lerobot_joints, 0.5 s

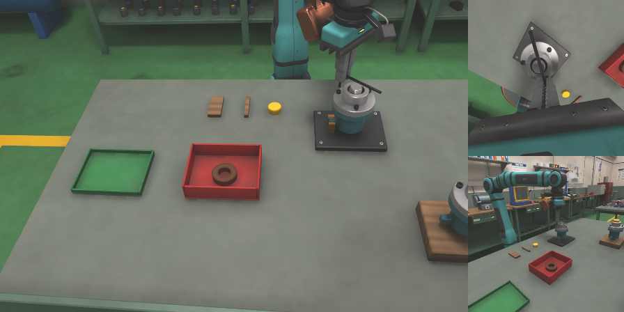R joints -17 -17 111 0 87 145, 462 121 149, -1 -1 -100, 79 -62 0, 4. Camera 1178 55 662, -67 -16 -73, -16 98 -7
{"j1.pos": -17.0, "j2.pos": -17.0, "j3.pos": 110.5, "j4.pos": -0.3, "j5.pos": 86.8, "j6.pos": 145.1, "grip.pos": 4}

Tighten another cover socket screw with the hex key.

{"j1.pos": -16.3, "j2.pos": -16.9, "j3.pos": 109.6, "j4.pos": -0.3, "j5.pos": 87.2, "j6.pos": 77.4, "grip.pos": 0}
